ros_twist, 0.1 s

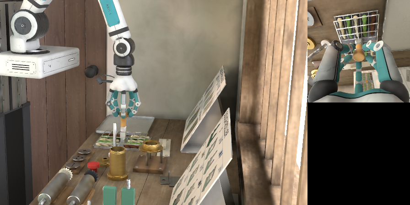R 427 43 942, 0 0 -100, 78 63 0, 41, tips 0 -29 147, 28 -9 146, 17 23 147, -17 23 146, -27 -9 147. Base. Camera 1071 -1640 1423, -29 93 -24, 95 30 2

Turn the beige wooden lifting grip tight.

twist: {linear: {x: 0.000, y: 0.000, z: 0.000}, angular: {x: 0.01, y: 0.01, z: 1.96}}
gripper: {position: 0.042}
thumb: {thumb_x: 0.000, thumb_y: 0.000, thumb_z: 0.000}
index: {index_x: 0.000, index_y: 0.000, index_z: 0.000}
middle: {middle_x: 0.000, middle_y: 0.000, middle_z: 0.000}
ring: {ring_x: 0.000, ring_y: 0.000, ring_z: 0.000}
little: {little_x: 0.000, little_y: 0.000, little_z: 0.000}
cmd_vel: {linear: {x: 0.000, y: 0.000}, angular: {z: 0.00}}
